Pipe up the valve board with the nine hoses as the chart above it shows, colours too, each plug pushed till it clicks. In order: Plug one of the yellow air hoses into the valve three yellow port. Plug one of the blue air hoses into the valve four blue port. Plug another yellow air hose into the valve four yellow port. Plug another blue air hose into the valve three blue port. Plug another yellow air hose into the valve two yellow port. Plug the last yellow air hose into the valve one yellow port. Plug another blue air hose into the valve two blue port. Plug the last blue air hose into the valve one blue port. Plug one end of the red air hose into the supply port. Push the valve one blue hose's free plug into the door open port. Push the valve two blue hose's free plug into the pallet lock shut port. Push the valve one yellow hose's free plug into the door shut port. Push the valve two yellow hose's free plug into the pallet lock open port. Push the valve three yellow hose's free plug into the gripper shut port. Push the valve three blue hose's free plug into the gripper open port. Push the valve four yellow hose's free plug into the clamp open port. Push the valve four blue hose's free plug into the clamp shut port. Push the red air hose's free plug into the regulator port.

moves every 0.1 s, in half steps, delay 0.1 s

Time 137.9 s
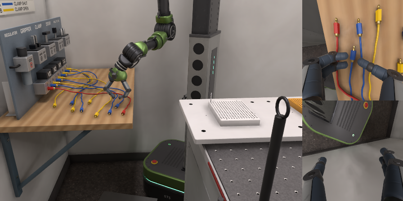C522 R577679696460592502409460493126t500425646i512574647m488574647e595536688 L459612540495597475402500518019t500519630i512482630m488483630e520542625

L498550506
L499542504i500499500
L500534503499502502500
L500528500
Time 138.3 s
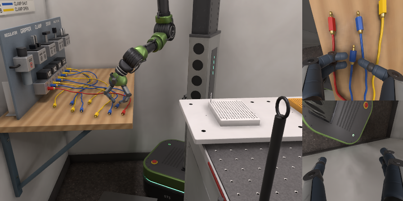C522 R577679696460592502409460493126t500425646i512574647m488574647e595536688 L459619541495597475402500522022t500520630i512481630m488481630e520542624

L500518500
hold
hold
Lt500496500i500504500m500503501
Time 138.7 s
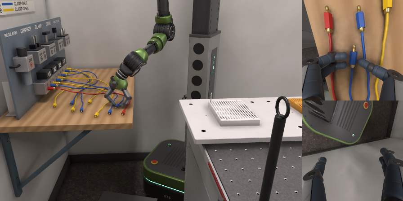C522 R577679696460592502409460493126t500425646i512574647m488574647e595536688 L459622541494596474402500522022t500520630i512481630m488481630e519542623

Lt500495500i500505500m500504501
Lt500495500
Lt500495500i500505500m500504501
Lt500495500i500505500m500504501
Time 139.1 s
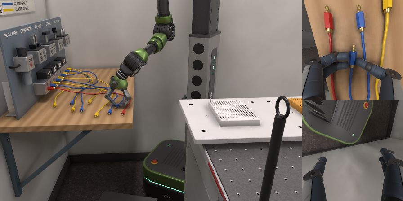C522 R577679696460592502409460493126t500425646i512574647m488574647e595536688 L459622541494596474402500522012t500515630i512486630m488485630e519542623

Lt500499500i500505500m500501501
Lt500493495i500505497m500504498
Lt500484489i500512493m500511495
Lt500479483i500516489m500516491
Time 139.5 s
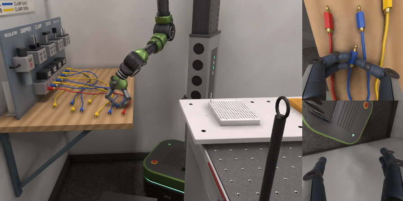C522 R577679696460592502409460493126t500425646i512574647m488574647e595536688 L459622541494597475402500522007t500512628i512488631m488487630e519542623

L499494502t500481486
L500488500
L500472500t500484489
L500458500t500487492i500514491m500514492
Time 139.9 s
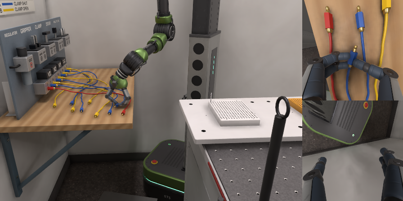C522 R577679696460592502409460493126t500425646i512574647m488574647e595536688 L459620541494596474402500522004t500509625i512487631m488487631e520542624

L500452500t500489494i500512492m500512493
L500454500
L500468503i500512493
hold
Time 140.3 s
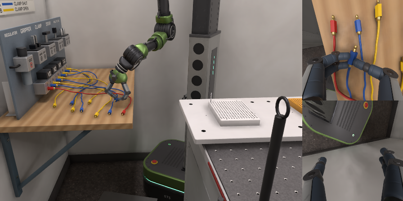C522 R577679696460592502409460493126t500425646i512574647m488574647e595536688 L459613541494596474402499522005t500509626i512487631m488487631e520542625

hold
hold
hold
L483490520503506500500
L467480543506514502500
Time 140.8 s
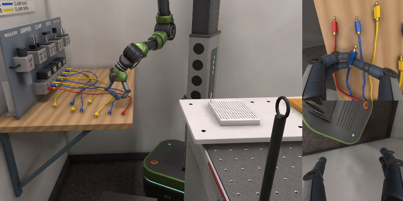C522 R577679696460592502409460493126t500425646i512574647m488574647e595536688 L459612542494597475403500523005t500509626i512487631m488487631e521542626

L448468569509522504500
L437462585513526506500
L429458597514530508500
L426456600514530508500t500487492i500514491m500513492
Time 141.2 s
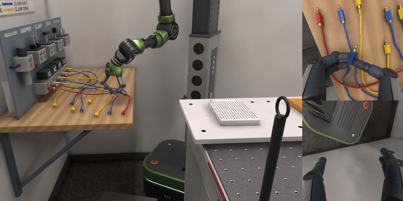C522 R577679696460592502409460493126t500425646i512574647m488574647e595536688 L449606555488598482407496536005t500509626i512487631m488487631e525541626

L424454600514532508500t500486490i500516490m500515491
L424454600514532508500t500484489i500517489m500516490
L424454600516532509500
L422454602516532509500
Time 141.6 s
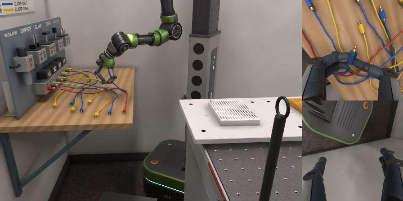C522 R577679696460592502409460493126t500425646i512574647m488574647e595536688 L436599572482598492415489552004t500508626i512487631m488487631e528541622

L422454602517532507500
L422454602517532507500
L422454599517530507500
L424454600516530509500
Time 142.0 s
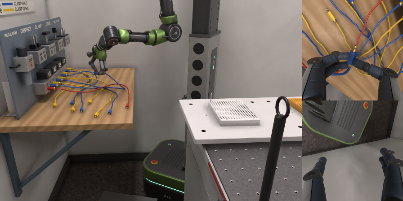C522 R577679696460592502409460493126t500425646i512574647m488574647e595536688 L424591590478598504426481565004t500508626i512487631m488487631e526542615

L422454599516530509500
L424454600516532509500
L422454602515532506500
L422454602515532506500
